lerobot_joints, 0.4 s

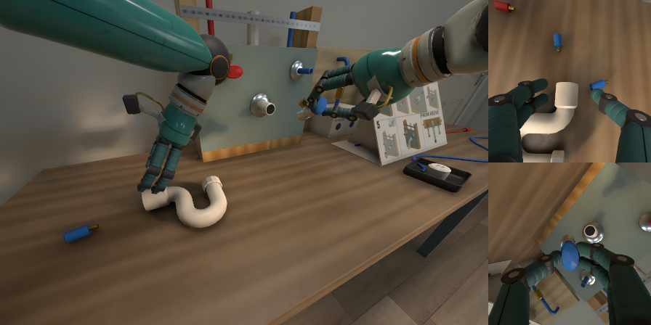R joints 51 87 -58 132 17 -48 39, 512 -274 198, 86 15 -49, 23 73 64, 18, tips 0 -18 145, 12 16 147, -12 17 146. L joints 92 14 -89 56 78 -106 -109, 505 93 84, -4 57 -82, 98 18 7, 59, tips 0 39 145, 12 -38 147, -12 -37 146. Torso joints 485. Base. Head -14 30. Camera 196 -22 267, 84 -21 -50, -24 -97 0
{"right_j1.pos": 51.2, "right_j2.pos": 86.7, "right_j3.pos": -58.0, "right_j4.pos": 131.8, "right_j5.pos": 17.5, "right_j6.pos": -47.7, "right_j7.pos": 38.7, "right_grip.pos": 14, "right_thumb_x.pos": 0.0, "right_thumb_y.pos": -18.0, "right_thumb_z.pos": 144.6, "right_index_x.pos": 11.5, "right_index_y.pos": 16.4, "right_index_z.pos": 146.8, "right_middle_x.pos": -11.5, "right_middle_y.pos": 17.1, "right_middle_z.pos": 146.5, "left_j1.pos": 92.3, "left_j2.pos": 14.5, "left_j3.pos": -88.6, "left_j4.pos": 55.8, "left_j5.pos": 78.4, "left_j6.pos": -105.5, "left_j7.pos": -108.9, "left_grip.pos": 47, "left_thumb_x.pos": 0.0, "left_thumb_y.pos": 38.8, "left_thumb_z.pos": 145.0, "left_index_x.pos": 11.5, "left_index_y.pos": -37.6, "left_index_z.pos": 146.8, "left_middle_x.pos": -11.5, "left_middle_y.pos": -37.3, "left_middle_z.pos": 146.4, "t1.pos": 485.4, "forward.pos": 0.0, "left.pos": 0.0, "turn_left.pos": 0.0, "pan.pos": -14.0, "tilt.pos": 30.0}

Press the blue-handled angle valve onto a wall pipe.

{"right_j1.pos": 27.2, "right_j2.pos": 83.7, "right_j3.pos": -34.4, "right_j4.pos": 121.2, "right_j5.pos": -13.3, "right_j6.pos": -32.3, "right_j7.pos": 82.8, "right_grip.pos": 2, "right_thumb_x.pos": 0.0, "right_thumb_y.pos": 14.0, "right_thumb_z.pos": 127.5, "right_index_x.pos": 11.5, "right_index_y.pos": -11.6, "right_index_z.pos": 133.8, "right_middle_x.pos": -11.5, "right_middle_y.pos": -8.6, "right_middle_z.pos": 134.0, "left_j1.pos": 92.3, "left_j2.pos": 14.5, "left_j3.pos": -88.6, "left_j4.pos": 55.7, "left_j5.pos": 78.4, "left_j6.pos": -105.6, "left_j7.pos": -108.9, "left_grip.pos": 47, "left_thumb_x.pos": 0.0, "left_thumb_y.pos": 39.5, "left_thumb_z.pos": 145.5, "left_index_x.pos": 11.5, "left_index_y.pos": -37.5, "left_index_z.pos": 146.9, "left_middle_x.pos": -11.5, "left_middle_y.pos": -37.4, "left_middle_z.pos": 146.1, "t1.pos": 485.3, "forward.pos": 0.0, "left.pos": -0.1, "turn_left.pos": 0.0, "pan.pos": -14.0, "tilt.pos": 29.9}
